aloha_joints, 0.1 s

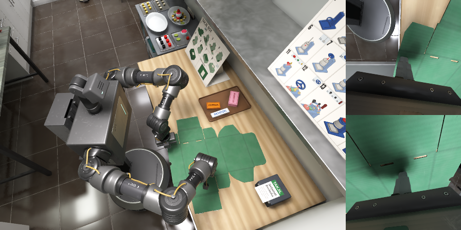R joints 100 26 -115 93 -59 20 56, 535 -166 24, -12 23 -97, -97 -23 7, 0. L joints 108 -11 -110 119 -65 1 139, 354 -22 37, 9 2 -100, 98 19 9, 0. Torso joints 694. Base. Camera 489 -530 1183, -9 53 -84, 100 2 -9
[1.884, -0.198, -1.922, 2.078, -1.138, 0.016, 2.429, 0.00, 1.749, 0.460, -2.006, 1.626, -1.035, 0.341, 0.973, 0.00, 0.694, 0.000, 0.000, 0.000]

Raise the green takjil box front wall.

[1.877, -0.259, -1.905, 1.978, -1.116, 0.080, 2.402, 0.00, 1.713, 0.396, -1.995, 1.498, -1.014, 0.518, 0.934, 0.00, 0.695, 0.000, 0.000, 0.000]
